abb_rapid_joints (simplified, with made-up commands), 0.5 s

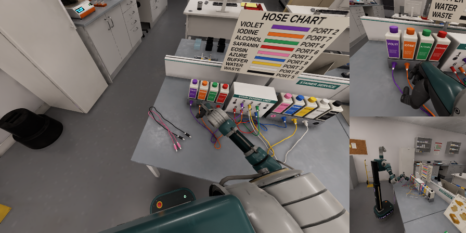R joints -5 41 -11 112 11 -58 85, 511 -276 893, 35 35 -87, 70 -71 -1, 12, tips 17 28 106, 17 66 108, 6 44 74, -10 40 66, -21 39 59. Torso joints 805. Base. Head -15 56. Camera 120 -23 1514, 54 -14 -83, -26 -97 0
MoveAbsJ [-4.9,40.7,-10.7,111.5,10.6,-57.7,84.6], v10, fine, tool0;
g_MoveTo 12.0;
Set_thumb [17.4,28.1,106.2];
Set_index [17.3,66.3,107.5];
Set_middle [6.5,43.8,74.3];
Set_ring [-10.1,40.2,66.1];
Set_little [-21.4,39.0,59.3];
Set_torso [804.7];
Set_base [0.0,0.0,0.0];
Set_head [-15.0,56.1];

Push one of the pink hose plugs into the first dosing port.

MoveAbsJ [2.2,60.7,-26.2,106.4,49.6,-33.1,50.1], v200, fine, tool0;
Set_thumb [17.3,27.3,106.0];
Set_index [17.3,65.9,107.3];
Set_middle [5.7,43.5,74.3];
Set_ring [-9.7,40.2,66.5];
Set_little [-21.0,39.0,58.5];
Set_base [0.1,-0.1,0.0];
